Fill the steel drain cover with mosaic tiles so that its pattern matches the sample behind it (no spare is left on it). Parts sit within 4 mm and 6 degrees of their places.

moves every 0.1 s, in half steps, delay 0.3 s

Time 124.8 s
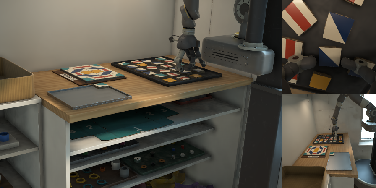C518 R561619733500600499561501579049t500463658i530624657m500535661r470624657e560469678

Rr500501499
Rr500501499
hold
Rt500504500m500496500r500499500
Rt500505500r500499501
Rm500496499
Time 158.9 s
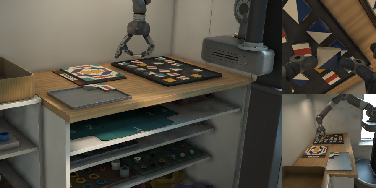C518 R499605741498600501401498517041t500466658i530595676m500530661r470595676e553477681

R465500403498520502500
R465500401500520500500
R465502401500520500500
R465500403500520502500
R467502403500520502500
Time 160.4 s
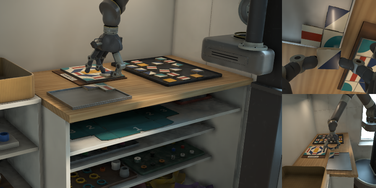C518 R470610660494600506429492570041t500466658i530595676m500530661r470595676e533467631

R484518452500510500500
R490514469500506500500
R494512481500504502500
R497508492
R498504498
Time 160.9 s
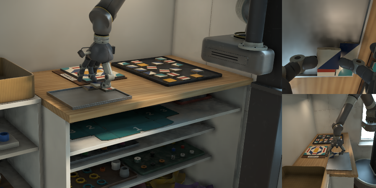C518 R464615643495600507438491578041t500466658i530595676m500530661r470595676e528471618

R500502500500500500500
R500500500
hold
hold
R498500504500500498500
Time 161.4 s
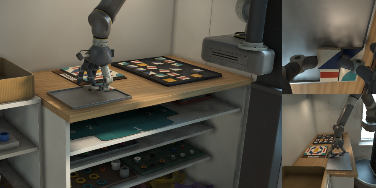C518 R463617642494600507439491579041t500466658i530595676m500530661r470595676e528472618

R495502507498502496500
R495508505
R500512502
R500510500
R500508500
R500504502
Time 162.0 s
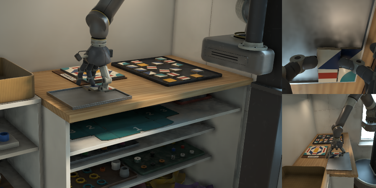C518 R462619643496600507439492579041t500466658i530595676m500530661r470595676e526474619

R502500504
hold
hold
hold
Rt500504499m500493498
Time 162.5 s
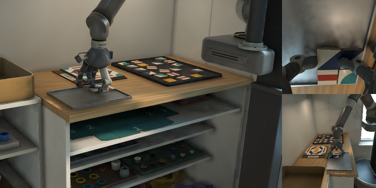C518 R463620644496600507439492579041t500466658i530595676m500530661r470595676e526475619

Rt500500499m500499500
Rt500498500m500502500
R500500500t500497500m500503500
Rt500496501i500505498m500506500r500505497
Rt500497500i500510495r500510495
hold
Rm500502500
hold
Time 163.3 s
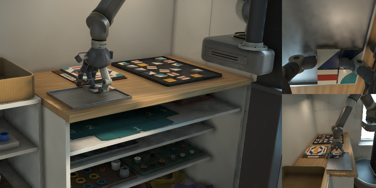C518 R462620644496600507439492579047t500463658i530598675m500533661r470597675e526475619

R500496500
R500492500
R500486500t500501500i500508495r500508495
R505480505500498500500i500513492m500499500r500514491
R513474512500494498500i500513491r500515489
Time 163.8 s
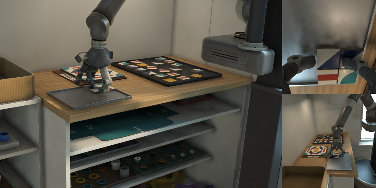C518 R462619644496600507439492579051t500462658i530605671m500536661r470604672e526474619

R525472523500486498500t500501500i500511491r500511491
R542472539498476500500i500508494
R560474555498466500500r500505496
R576476571498458498500i500503498
R587480581498452496500r500505496
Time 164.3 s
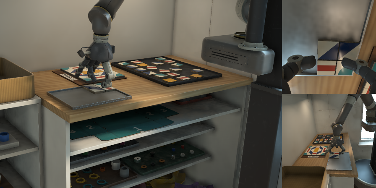C518 R467613647496600507433492574050t500462658i530620661m500535661r470618663e531468623

R589484583496450496500r500504496
R589488583496450496500
R589492583498452496500r500503497
R589496583498452498500r500505496
R589500583498450498500
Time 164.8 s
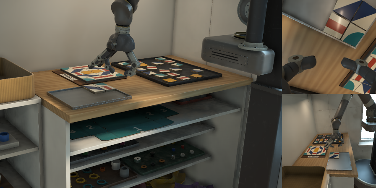C518 R489607668496600503408495539049t500463658i530625657m500535661r470622660e546458644

R589504583500450496500r500503497
R589508581500450496500
R587512581500450496500
R589514583500452496500
R585516579500454496500
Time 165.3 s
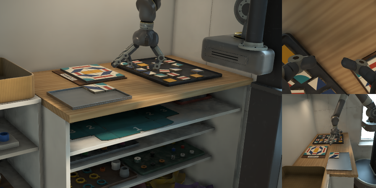C518 R514607690497600501400497491049t500463658i530625657m500535661r470625657e562455662

R578518572500456496500
R565518562502462498500
R551518548502470498500
R538516535500480498500
R524514521500488498500
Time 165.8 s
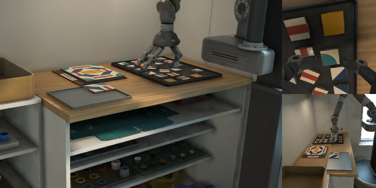C518 R537611711500600500414500448049t500463658i530625657m500535661r470625657e576459677

R513510512502494498500
R505506505
R502502500500500500500
hold
R500500500
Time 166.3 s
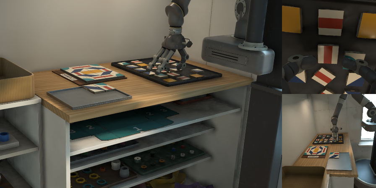C518 R545615718501600501423501436049t500463658i530625657m500535661r470625657e579461681

hold
hold
R500508502
R500516502
R500518502
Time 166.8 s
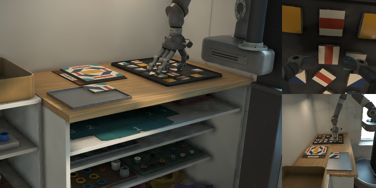C518 R545615718501600501423501436049t500463658i530625657m500535661r470625657e579461681

R500516502502498500500
R500514500
R502510500
R504506504
R507506507
